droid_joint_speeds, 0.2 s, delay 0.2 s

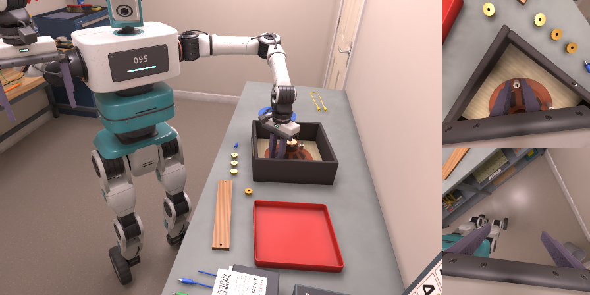R joints -1 120 36 116 -47 103 -139, 297 -325 360, 0 0 -100, 0 -100 0, 128. L joints 94 58 -108 93 -88 75 131, 480 346 45, 0 0 -100, -99 -11 0, 26. Torso joints 399. Base. Camera 1123 -366 717, -68 49 -55, 57 82 2

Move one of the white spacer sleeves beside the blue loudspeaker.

[0.00, 0.00, 0.00, 0.00, 0.00, 0.00, 0.00, 0.00, 0.00, 0.00, 0.00, 0.00, 0.00, 0.00, 0.00, 0.80, 0.000, 0.000, 0.000, 0.00]
